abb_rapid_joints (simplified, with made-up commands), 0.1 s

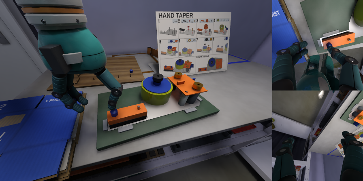R joints 96 86 -66 141 93 -91 8, 343 -250 275, 32 -12 -94, 35 94 0, 126, tips 0 -75 146, 12 74 147, -12 74 147. L joints 82 70 -87 143 -102 74 27, 264 188 96, 0 0 -100, 43 -90 0, 54, tips 0 36 146, 12 -35 147, -12 -35 147. Torso joints 487. Base. Head 28 40. Camera 183 40 254, 68 36 -64, 47 -88 0
T_ROB_R: MoveAbsJ [96.0,85.8,-66.2,141.0,92.7,-90.9,7.8], v10, fine, tool0;
T_ROB_R: g_MoveTo 126.1;
T_ROB_R: Set_thumb [0.0,-74.9,145.6];
T_ROB_R: Set_index [11.5,73.6,146.7];
T_ROB_R: Set_middle [-11.5,73.6,146.7];
T_ROB_L: MoveAbsJ [82.5,70.0,-87.2,142.7,-102.1,74.5,27.1], v10, fine, tool0;
T_ROB_L: g_MoveTo 53.9;
T_ROB_L: Set_thumb [0.0,36.1,145.8];
T_ROB_L: Set_index [11.5,-35.2,147.0];
T_ROB_L: Set_middle [-11.5,-34.5,146.9];
Set_torso [487.3];
Set_base [0.0,0.0,0.0];
Set_head [27.9,39.9];

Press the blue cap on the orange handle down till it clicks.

T_ROB_L: MoveAbsJ [82.1,69.6,-87.4,142.5,-102.7,74.4,27.2], v20, fine, tool0;
T_ROB_L: g_MoveTo 54.7;
T_ROB_L: Set_thumb [0.0,36.1,145.4];
T_ROB_L: Set_index [11.5,-35.7,146.7];
T_ROB_L: Set_middle [-11.5,-34.6,146.9];
Set_base [0.2,0.0,0.0];
